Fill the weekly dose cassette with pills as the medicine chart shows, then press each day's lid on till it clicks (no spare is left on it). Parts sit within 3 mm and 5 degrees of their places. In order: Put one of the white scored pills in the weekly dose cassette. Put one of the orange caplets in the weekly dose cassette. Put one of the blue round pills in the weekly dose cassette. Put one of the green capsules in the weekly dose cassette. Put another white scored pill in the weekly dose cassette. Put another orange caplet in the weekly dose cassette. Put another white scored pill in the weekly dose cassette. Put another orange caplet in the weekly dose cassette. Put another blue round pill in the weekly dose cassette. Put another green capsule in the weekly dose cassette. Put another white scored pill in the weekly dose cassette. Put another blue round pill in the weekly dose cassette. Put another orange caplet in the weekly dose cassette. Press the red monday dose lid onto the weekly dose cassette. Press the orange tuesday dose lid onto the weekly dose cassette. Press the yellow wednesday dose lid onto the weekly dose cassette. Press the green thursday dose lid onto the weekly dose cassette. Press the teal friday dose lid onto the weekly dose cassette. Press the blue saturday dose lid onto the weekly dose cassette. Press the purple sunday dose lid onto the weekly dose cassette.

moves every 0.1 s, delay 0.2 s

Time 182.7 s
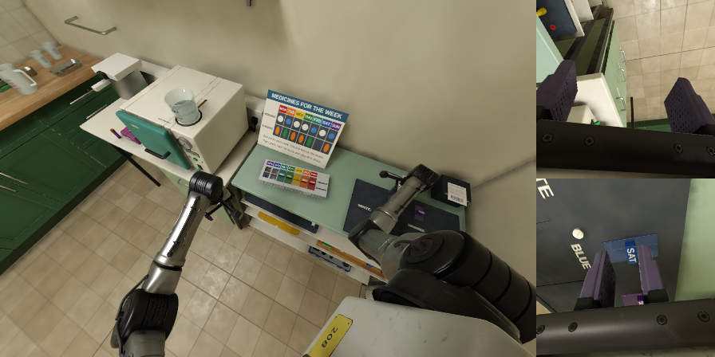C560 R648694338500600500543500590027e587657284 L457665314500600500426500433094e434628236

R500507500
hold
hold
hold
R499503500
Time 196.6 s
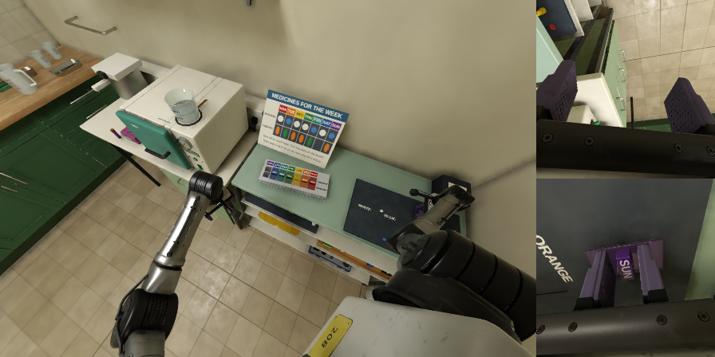C560 R680706322500600500543500590027e613648278 L456665314500600500426500433094e434628236

hold
hold
hold
R500499500
R500495500
R499488500
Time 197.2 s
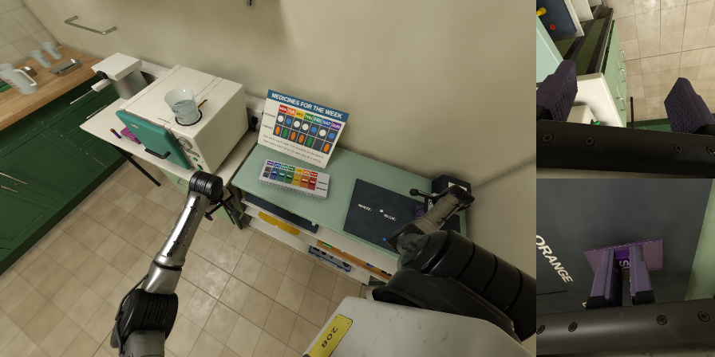C560 R680706322500600500543500590012e613648278 L456665314500600500426500433094e434628236

R496477501
R490469503
R475470508499497501500
R459477513499493501500
R446489517500484500500
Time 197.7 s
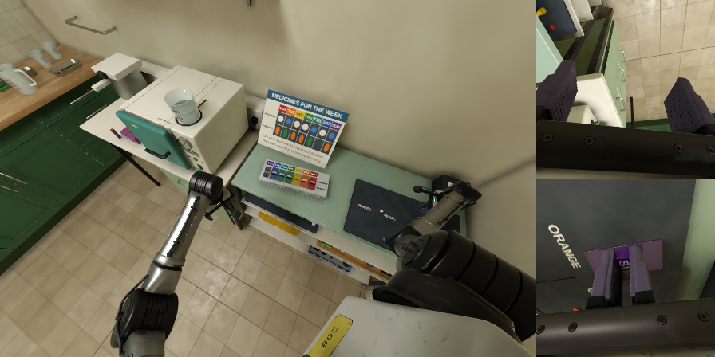C560 R678696323501600501543499590012e610650277 L456665314500600500426500433094e434628236

R440497519500475500500
R439501519500468501500
R441501519500464501500
R442501518500462501500
R441501518499462501500
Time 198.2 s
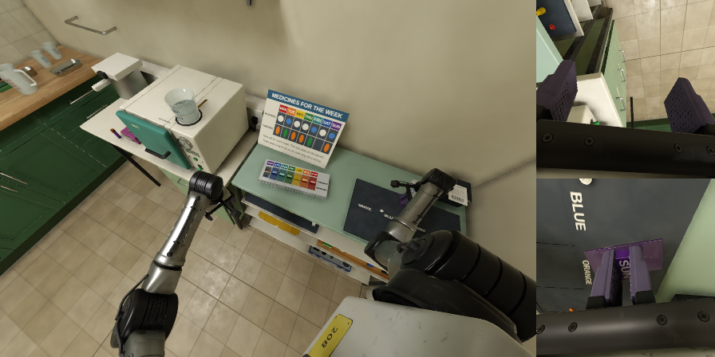C560 R651690332501600500509500600012e595658273 L456665314500600500426500433094e434628236

R442501519500462501500
R442501519500462501500
R442501518500461500500
R442501518500461500500
R441501518500462501500
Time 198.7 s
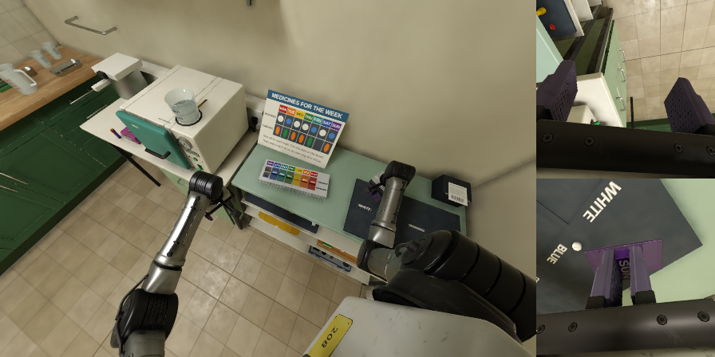C560 R620690342500600500442500582012e589661268 L456665314500600500426500433094e434628236

R442500518500462501500
R442500518500461501500
R442500518500462500500
R441501519500462500500
R441501519499462501500
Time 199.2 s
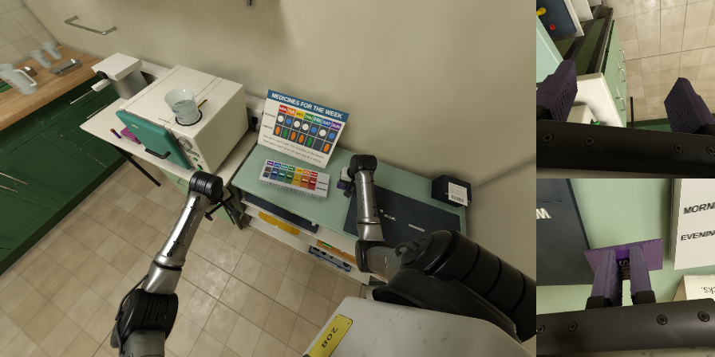C560 R589690351500600500403500524012e587661271 L456665314500600500426500433094e434628236

R442500518499462501500
R443500518500462500500
R442500518500462500500
R442500518500461501500
R442500519500462501500
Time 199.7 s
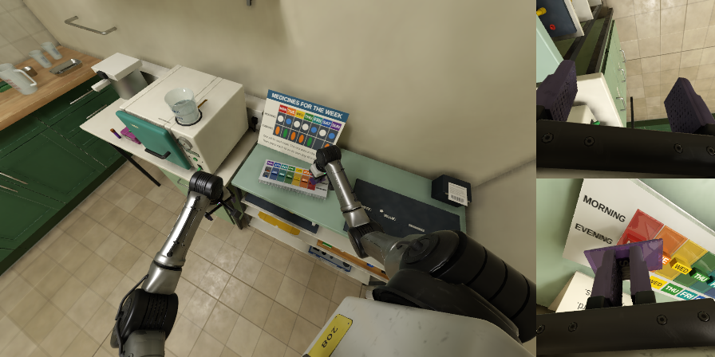C560 R558690361501600500411501455012e584658285 L456665314500600500426500433094e434628236

R441500519500464501500
R439500519500469501500
R439501519500476500500
R439503519501485500500
R443506518501493501500
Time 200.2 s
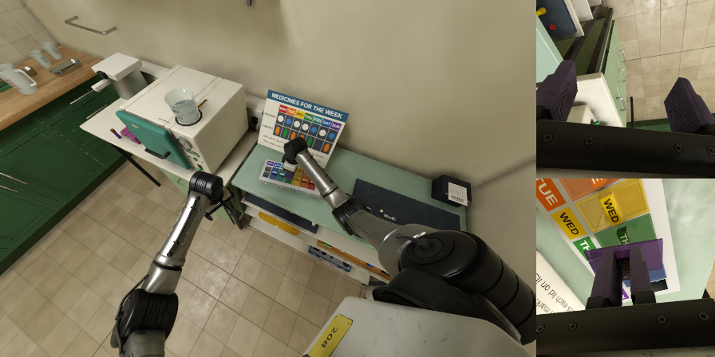C560 R526690371500600500458500409012e571651303 L456665314500600500426500433094e434628236

R458515513
R474522508
R488521503
R496515501
R500508500
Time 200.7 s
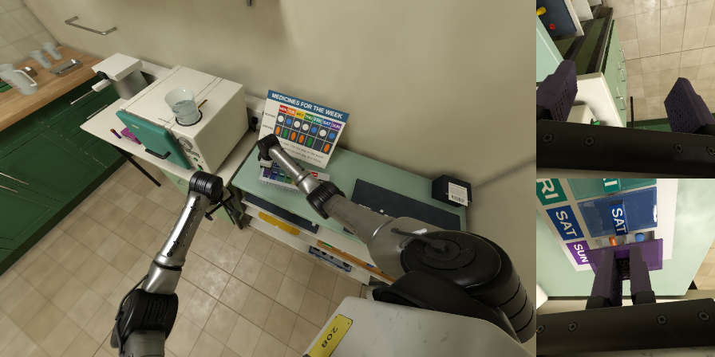C560 R501696379500600500471500404012e549642313 L456665314500600500426500433094e434628236

R501503500
hold
hold
R501500500
R502501500
R502502500
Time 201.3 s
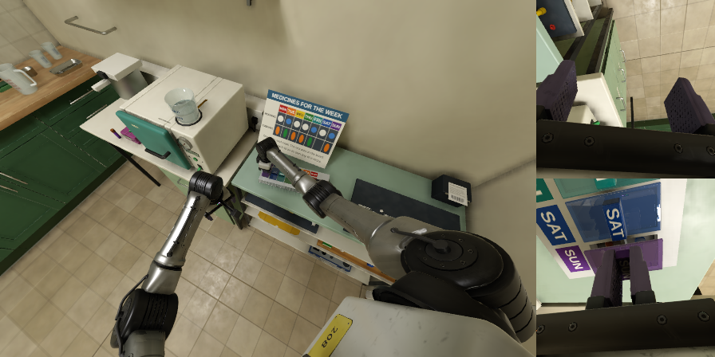C560 R500700379500600500471500404012e547642313 L456665314500600500426500433094e434628236

R501503500
R500504500
R499505500
R500505500
R500505500
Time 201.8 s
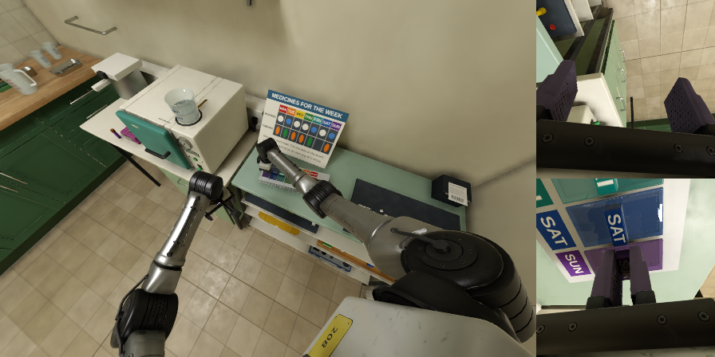C560 R500702379500600500471500404012e547642313 L456665314500600500426500433094e434628236

R501505500
R501505499
hold
R501502500
R501500500
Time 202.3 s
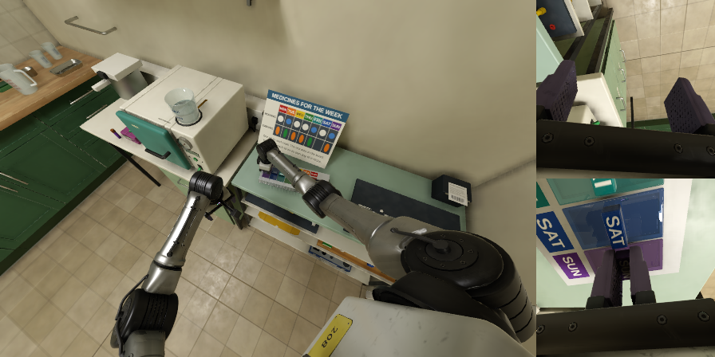C560 R500703379500600500471500404012e546641313 L456665314500600500426500433094e434628236

R501499500
R501498500
hold
hold
R500500500
hold
hold
R501500500
R501500500500500500518
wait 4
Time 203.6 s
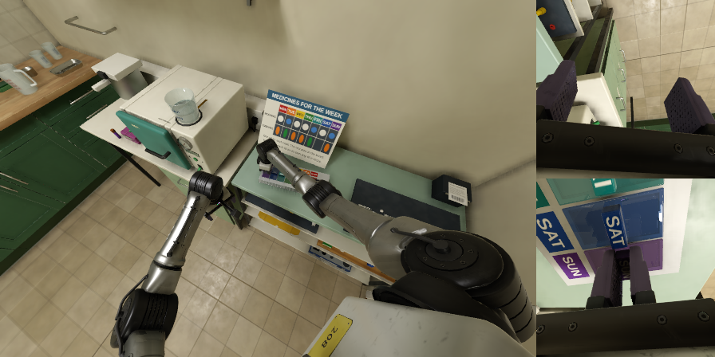C560 R500703379500600500471500404012e546641313 L456665314500600500426500433094e434628236

hold
R499498500
R500492500
R499483500
R497473499
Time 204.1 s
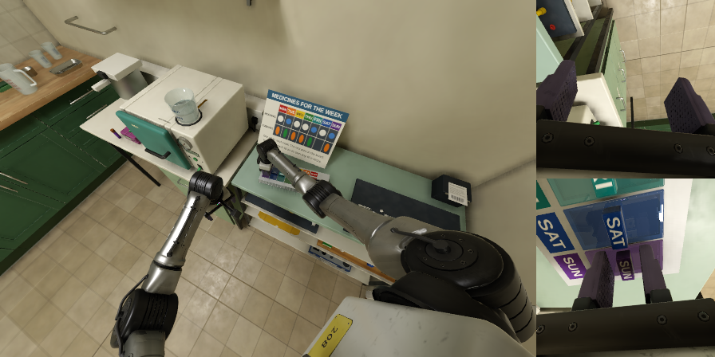C560 R500702379500600500471500404030e546642313 L456665314500600500426500433094e434628236

R490467497
R481464494
R473466491
R470471490
R472479491
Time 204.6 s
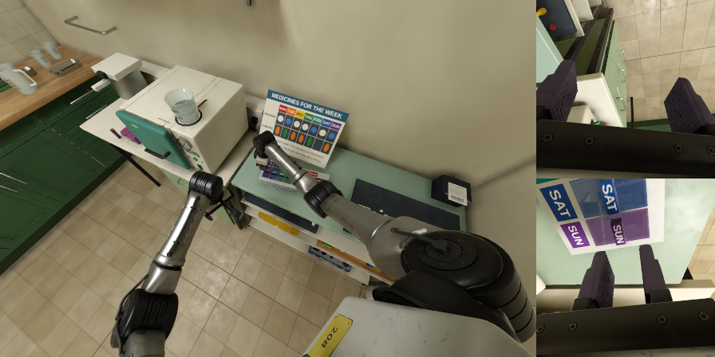C560 R496688378500600500471500404030e547641313 L456665314500600500426500433094e434628236

R480486493
R489493496
hold
R499500500
hold
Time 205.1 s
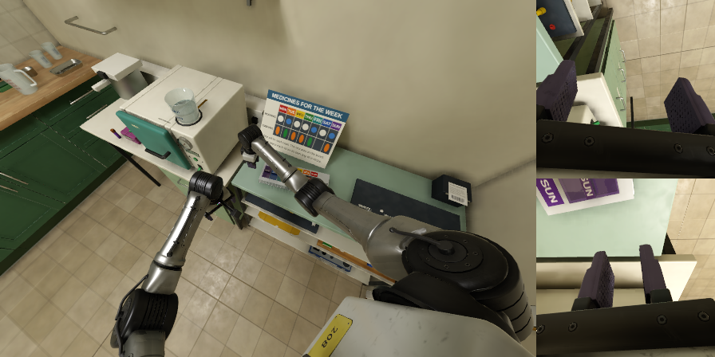C560 R484677374500600500471500404030e539639313 L456665314500600500426500433094e434628236

hold
hold
hold
hold
hold
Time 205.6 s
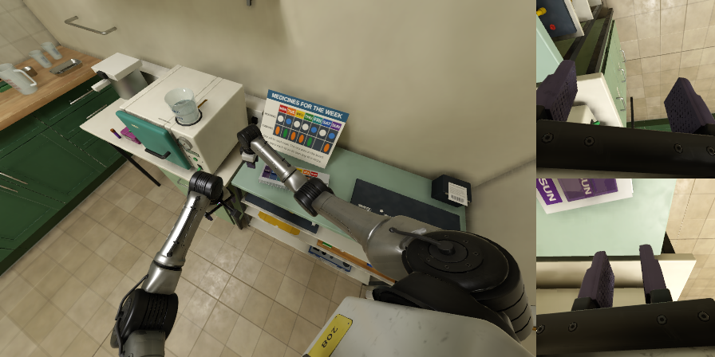C560 R483677374500600500471500404030e539639314 L456665314500600500426500433094e434628236

hold
hold
hold
hold
hold
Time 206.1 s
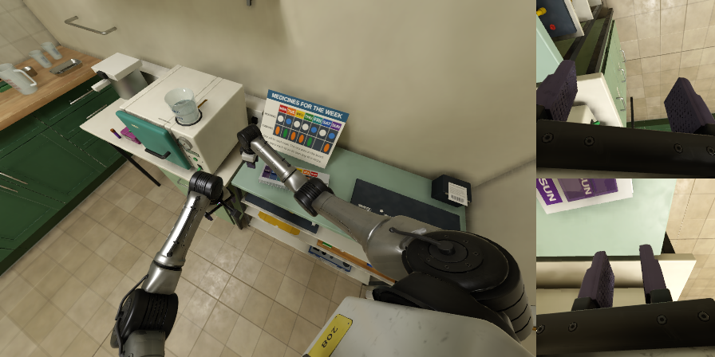C560 R483677374500600500471500404030e539639314 L456665314500600500426500433094e434628236

done
